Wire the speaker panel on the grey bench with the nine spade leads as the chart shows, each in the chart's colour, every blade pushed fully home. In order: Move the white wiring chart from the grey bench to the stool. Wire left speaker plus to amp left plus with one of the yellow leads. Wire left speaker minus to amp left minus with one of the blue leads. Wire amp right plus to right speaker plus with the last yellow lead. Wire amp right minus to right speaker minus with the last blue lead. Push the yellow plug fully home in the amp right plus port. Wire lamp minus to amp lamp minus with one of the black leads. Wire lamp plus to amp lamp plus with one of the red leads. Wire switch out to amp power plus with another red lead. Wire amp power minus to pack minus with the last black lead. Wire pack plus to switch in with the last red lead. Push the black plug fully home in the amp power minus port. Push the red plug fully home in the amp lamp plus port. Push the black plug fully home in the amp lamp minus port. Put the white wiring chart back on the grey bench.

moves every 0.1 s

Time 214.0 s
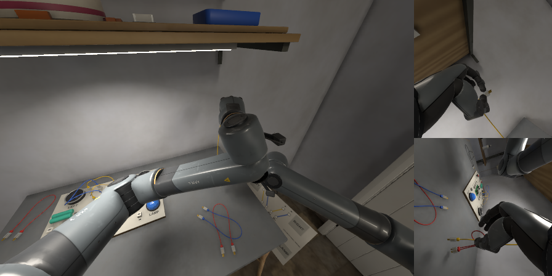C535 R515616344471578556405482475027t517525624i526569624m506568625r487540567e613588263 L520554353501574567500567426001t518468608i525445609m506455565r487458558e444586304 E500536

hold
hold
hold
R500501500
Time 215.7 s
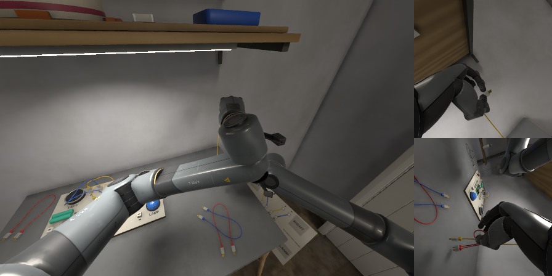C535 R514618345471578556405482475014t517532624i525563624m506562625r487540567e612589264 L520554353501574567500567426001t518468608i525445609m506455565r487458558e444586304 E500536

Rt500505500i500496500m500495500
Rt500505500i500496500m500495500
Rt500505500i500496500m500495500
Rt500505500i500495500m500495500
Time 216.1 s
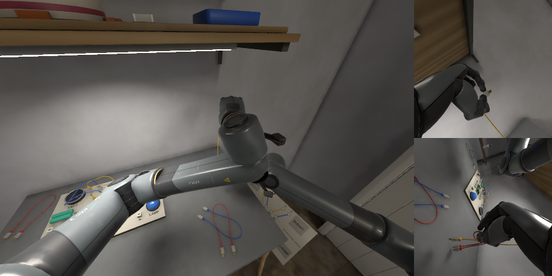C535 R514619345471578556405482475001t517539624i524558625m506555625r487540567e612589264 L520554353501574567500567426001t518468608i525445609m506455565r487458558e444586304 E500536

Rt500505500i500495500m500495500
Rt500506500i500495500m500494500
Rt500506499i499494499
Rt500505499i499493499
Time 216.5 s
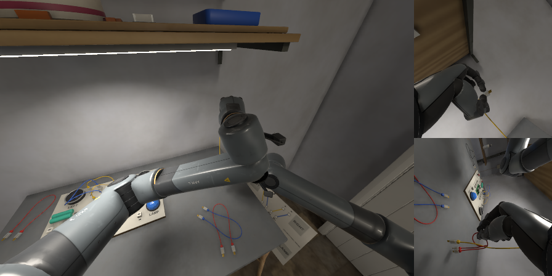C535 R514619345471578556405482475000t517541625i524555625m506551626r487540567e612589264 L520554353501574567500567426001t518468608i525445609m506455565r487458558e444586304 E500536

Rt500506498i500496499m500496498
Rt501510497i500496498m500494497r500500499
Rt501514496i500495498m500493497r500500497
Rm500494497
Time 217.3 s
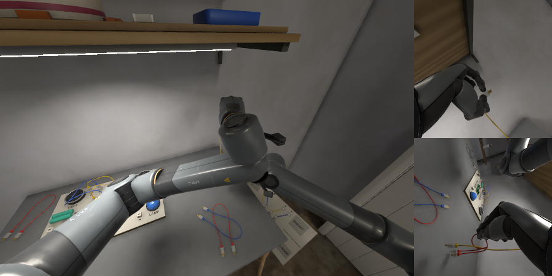C535 R514619345471578556405482475000t516541625i524550625m506548626r487540562e612589264 L520554353501574567500567426001t518468608i525445609m506455565r487458558e444586304 E500536

Rr500500497
hold
Rr500501498
Rr500501498
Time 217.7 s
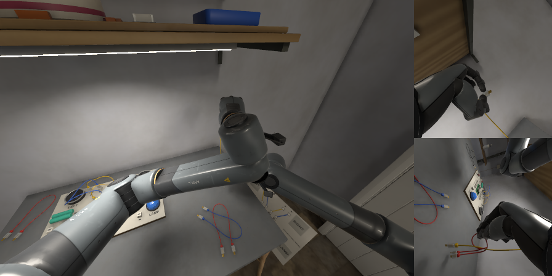C535 R514619345471578556405482475000t516542625i524551625m506548625r487541559e612589264 L520554353501574567500567426001t517468608i525445609m506455565r487458558e444586304 E500536

hold
Rr500501499
hold
Rr500501499
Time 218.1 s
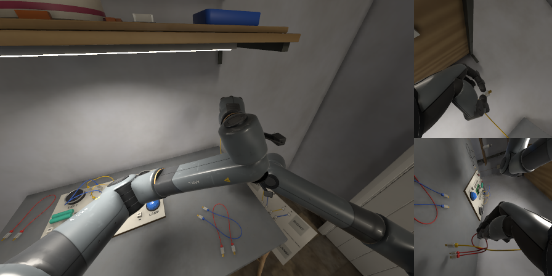C535 R514619345471578556405482475000t516542625i524551625m506548625r487542557e612589264 L520554353501574567500567426001t517468608i525445609m506455565r487458558e444586304 E500536

hold
L500499500
L501496500
L502493500
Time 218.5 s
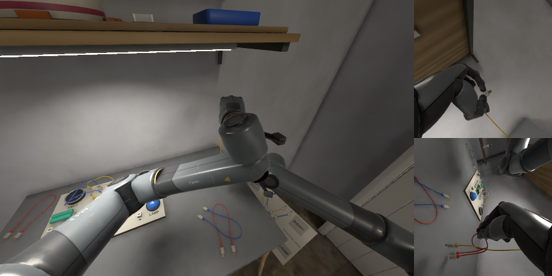C535 R514619345471578556405482475000t516542625i524551625m506548625r486543556e612589264 L520554353501574567500567426001t517468608i525445609m506455565r487458558e445586305 E500536

L502491500
L502491499
L502491499
L502491500
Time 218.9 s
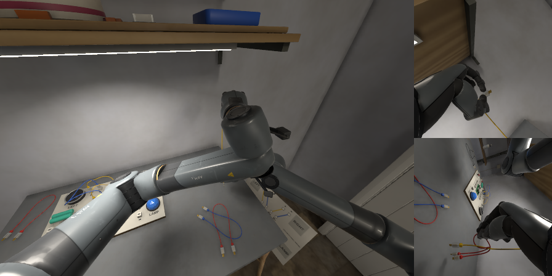C535 R514619345471578556405482475000t516542625i524551625m506548625r486543556e612589264 L521550353501574567500567426001t517468608i525445609m506455565r487458558e447583306 E500536

L502491500e503491504
L502492500
L501495500
hold
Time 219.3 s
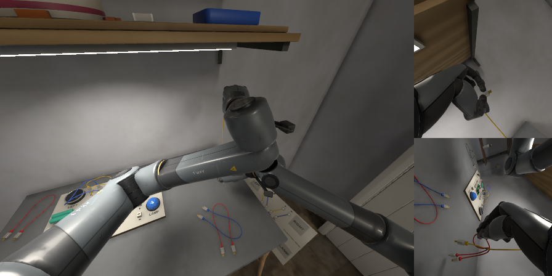C535 R514618345471578556405482475000t516542625i524551625m506548625r486543556e612589264 L522547353501574567500567426001t517468608i525445609m506455565r487458558e448581307 E500536

hold
hold
hold
hold
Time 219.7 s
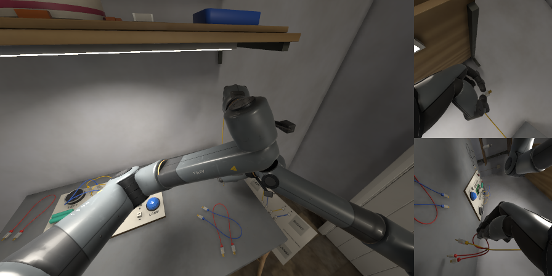C535 R514618345471578556405482475000t516542625i524551625m506548625r486543556e612589264 L522547353501574567500567426001t517468608i525445609m506455565r487458558e448581307 E500536

hold
hold
hold
hold
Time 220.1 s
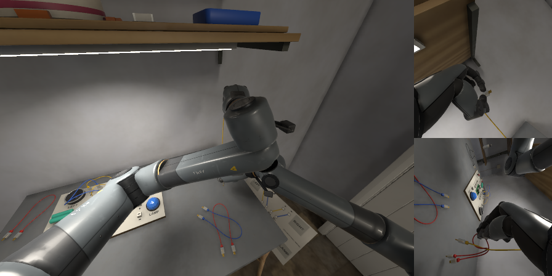C535 R514618345471578556405482475000t516542625i524551625m506548625r486543556e612589264 L522547353501574567500567426001t517468608i525445609m506455565r487458558e448581307 E500536

hold
hold
hold
R500501499 L500497498
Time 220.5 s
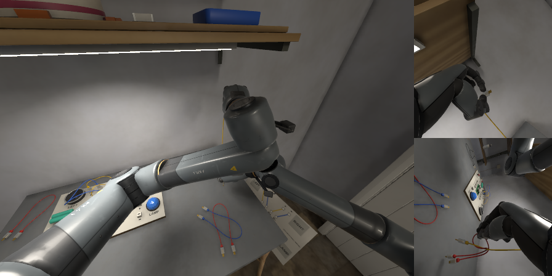C535 R514618345471578556405482475000t516542625i524551625m506548625r486543556e612589264 L522547353501574567500567426001t517468608i525445609m506455565r487458558e448581307 E500536

R500503497 L500495497
R500504496 L500494496
R500504496 L500494496
R500504497 L500494496
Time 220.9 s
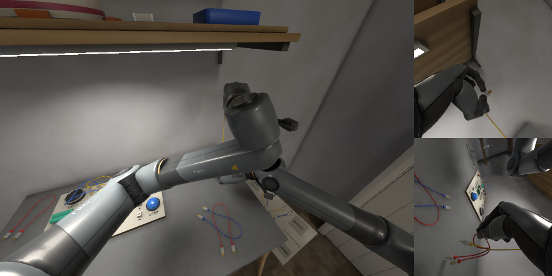C535 R514620344471578556405482475000t516542625i524551625m506548625r486543556e613590263 L522545352501574567500567426001t517468608i525445609m506455565r487458558e449579307 E500536

R500504497 L500494496
R500504497 L500494496
R500504497 L500494496
R500504496 L500494496
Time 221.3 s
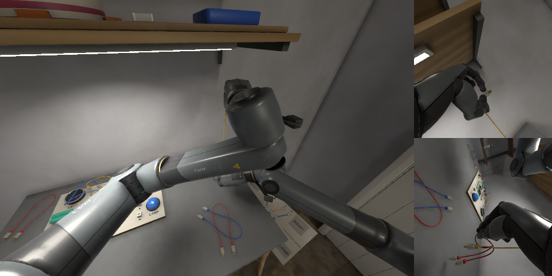C535 R514621343471578556405482475000t516542625i524551625m506548625r486543556e613590261 L522542350501574567500567426001t517468608i525445609m506455565r487458558e450578307 E500536

R500504496 L500494496
R500504497 L500494496
R500504497 L500494496
R500504497 L500494497
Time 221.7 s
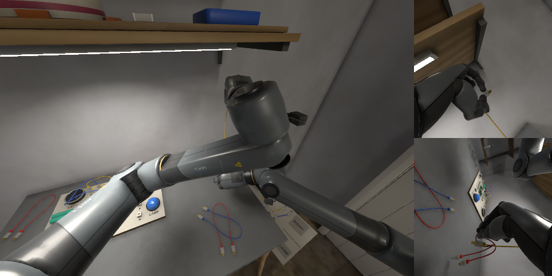C535 R514623341471578556405482475000t516542625i524551625m506548625r486543556e613591260 L522540348501574567500567426001t517468608i525445609m506455565r487458558e451577308 E500536

R500504497 L499494497
R500504496 L499494496
R500504496 L500494496
R500504497 L500493496
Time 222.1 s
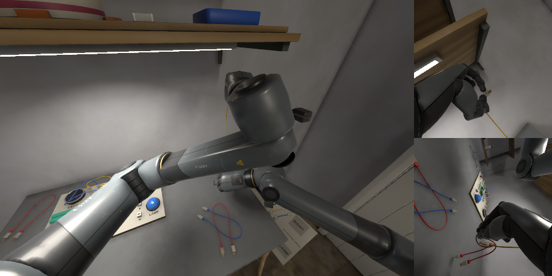C535 R514625340471578556405482475000t516542625i524551625m506548625r486543556e614591259 L522537347501574567500567426001t517468608i525446609m506455565r487458558e453575308 E500536

R500504497 L500494496
hold
hold
hold
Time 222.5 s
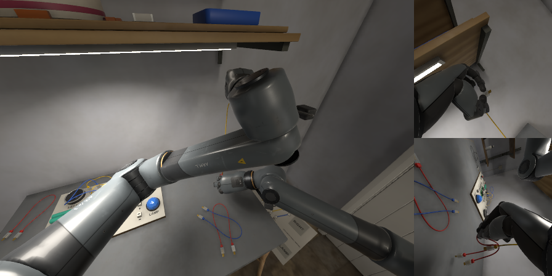C535 R514626339471578556405482475000t516542625i524551625m506548625r486543556e614591258 L522536346501574567500567426001t517468608i525446609m506455565r487458558e453575308 E500536

hold
hold
hold
hold
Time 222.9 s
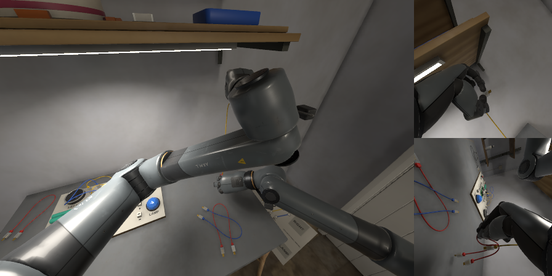C535 R514626339471578556405482475000t516542625i524551625m506548625r486543556e614591258 L522536346501574567500567426001t517468608i525446609m506455565r487458558e453575308 E500536

hold
hold
hold
hold
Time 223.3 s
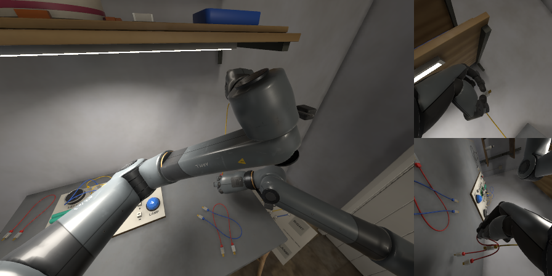C535 R514626339471578556405482475000t516542625i524551625m506548625r486543556e614591258 L522536346501574567500567426001t517468608i525446609m506455565r487458558e453575308 E500536

hold
hold
hold
hold
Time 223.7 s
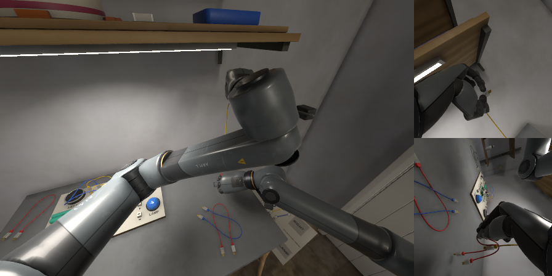C535 R514626339471578556405482475000t516542625i524551625m506548625r486543556e614591258 L522536346501574567500567426001t517468608i525446609m506455565r487458558e453575308 E500536

R500503501 Lt501496499i499505497
R500507502
R499508502
R499508502
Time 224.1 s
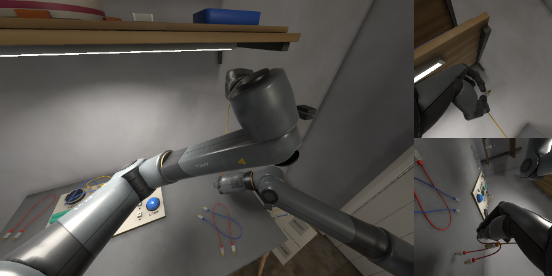C535 R514628340471578556405482475000t516542625i524551625m506548625r486543556e613592258 L522536346501574567500567426001t517468608i525446609m506455565r487458558e453575308 E500536

R500508502
R500508502
R500508502
R500507502
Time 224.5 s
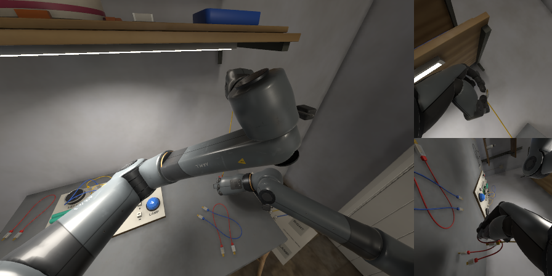C535 R514632340471578556405482475000t516542625i524551625m506548625r486543556e612593259 L522536346501574567500567426001t517468608i525446609m506455565r487458558e453575308 E500536

R500507502
R499507502 Lt501496498i500502498m500500501
R499505502 Li500502499m500501502r500501501
Lr500501502
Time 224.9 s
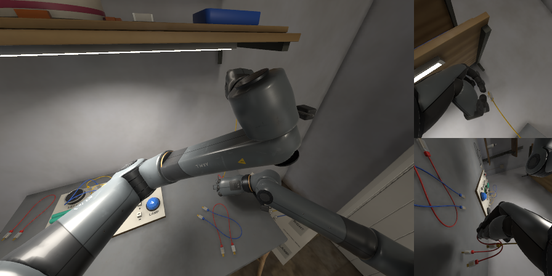C535 R514635341471578556405482475000t516542625i524551625m506548625r486543556e611594259 L522536346501574567500567426000t518466607i524448607m506456566r487458558e453575308 E500536

R500500500 Lt500498499m500500502r500501502
Lt499499500i500501500
Lt499496501i500501501m500500508r500501507
hold
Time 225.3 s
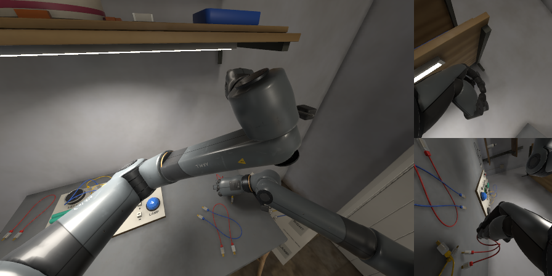C535 R514635342471578556405482475000t516542625i524551625m506548625r486543556e611594259 L522536346501574567500567426000t517463607i524449608m506456570r487459562e453575308 E500536

Lt500496501
Lt500496500
Lt501499499i500502499m500500499r500500499
Lt501498498i500504498m500500497r500500497
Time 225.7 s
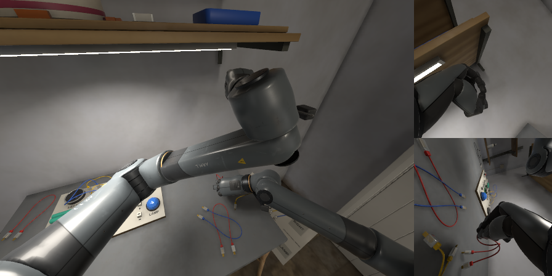C535 R514635341471578556405482475000t516542625i524551625m506548625r486543556e611594259 L522536346501574567500567426000t517460608i524449609m506456575r487460567e453575308 E500536

Lt501497498
Li500504498m500500497r500500497
Lm500500497r500500497
Lm500500497r500500497
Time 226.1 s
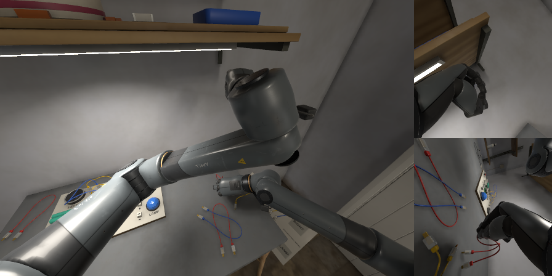C535 R514635341471578556405482475000t516542625i524551625m506548625r486543556e611594259 L522536346501574567500567426000t517461607i524450608m506456571r487460563e453575308 E500536

Lm500500497r500500497
Lm500500497r500500497
Lm500500497r500499498
R499499501 L499502500
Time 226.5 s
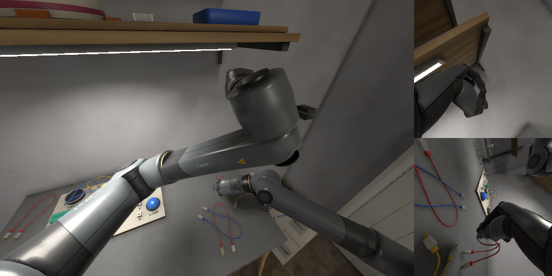C535 R514635341471578556405482475000t516542625i524551625m506548625r486543556e611594259 L522536346501574567500567426000t517461607i524450608m506456567r487459559e453575308 E500536

R499497502 L495509500499501500500m500499498r500499499
R498494505 L490519500498502501500r500499499
R495491510 L484532500498504502500
R492490516 L478540501497506502500
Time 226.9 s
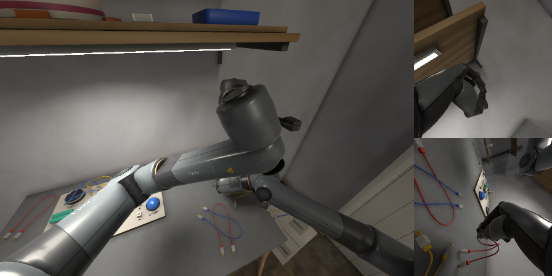C535 R513632344471578556405481475000t516542625i524551625m506548625r486543556e610594262 L518544346502576565496565424000t517461607i524450608m506455565r487458558e447581307 E500536

R488493523 L470542501494509503500e456534482
R485496529 L464540500492512504500e450531477
R484498532 L457534499490515505500
R483499533 L452529499488517506500
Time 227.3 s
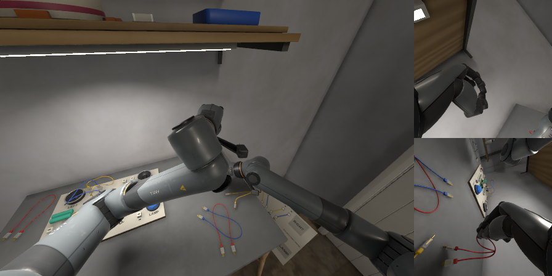C535 R508630354471578556405482475000t516542625i524551625m506548625r486543556e603596272 L506559346507581557482558420000t517461607i524450608m506455565r487458558e427595296 E500536

R483500532 L450525498488519506500
R484500531 L449525498488520507500
R486502528 L449525498487519507500
R488505522 L450525498487519507500
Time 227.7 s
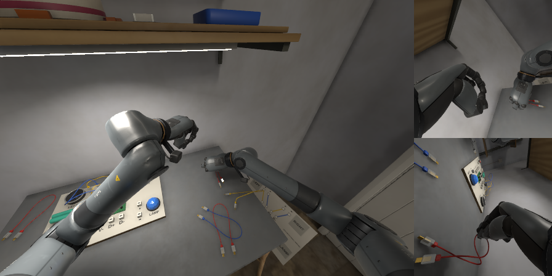C535 R500631369470578555405481475000t516542625i524551625m506548625r486543556e593596283 L482573344513592536451537421000t517461607i524450608m506455565r487458558e408603280 E500536

R493509511 L451526498487520507500
R496511502 L452525498487520507500
R498512495 L454524497487519506500
R497511492 L460521497489516505500e490497491
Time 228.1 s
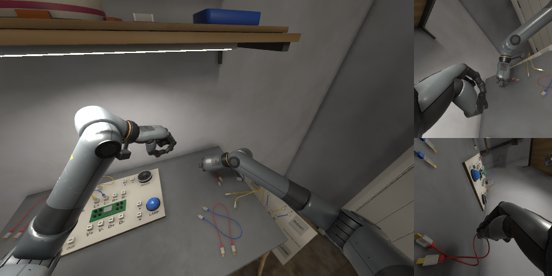C535 R498635372471578556405482476000t516542625i524551625m506548625r486543556e590598284 L463582343511598517429520432000t517461607i524450608m506455565r487458558e398603270 E500536

R496510489 L470516498492512504500
R496509488 L481510500495508503500
R496508488 L491505500497504502500
R496507488
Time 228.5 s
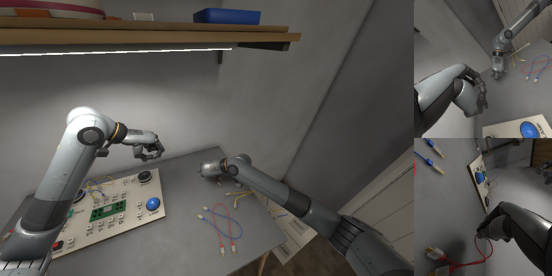C535 R496639367471578556405482476000t516542625i524551625m506548625r486543556e590600281 L452588342508600505418510444000t517461607i524450608m506455565r487458558e396602268 E500536

R496508487
R496507488
R495506489
R496505489
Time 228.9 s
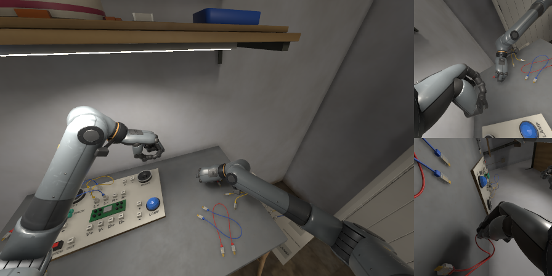C535 R494642362471578556405482476000t516542625i524551625m506548625r486543556e591602279 L451588342508600505418509444000t517461607i524450608m506455565r487458558e396602269 E500536

R496505489
R497506490
R497504493
R498502496
